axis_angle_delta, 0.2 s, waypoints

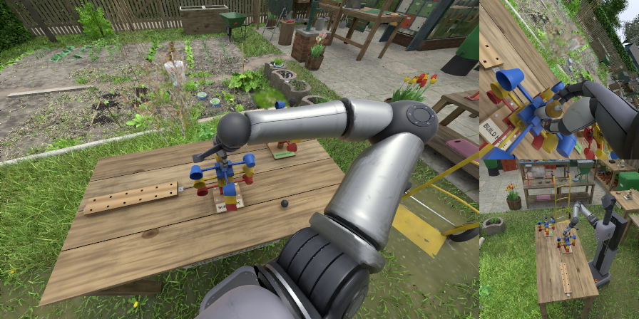R 423 -179 261, -2 1 -100, 97 -22 -2, 37, tips 13 14 105, 20 63 105, 5 64 105, -8 34 55. Base. Head -33 50. Camera 115 -45 646, 54 -35 -77, -54 -84 0

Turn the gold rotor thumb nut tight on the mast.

position: 0.0 -0.2 0.0; rotation: 0.00 -0.03 1.00 38.5; gripper: 3.7; thumb: 0.0 -0.1 0.0; index: 0.0 -0.1 -0.1; middle: 0.0 -0.1 0.0; ring: 0.0 0.0 0.0
base: 0.0 0.0 0.0
head: 0.1 0.0
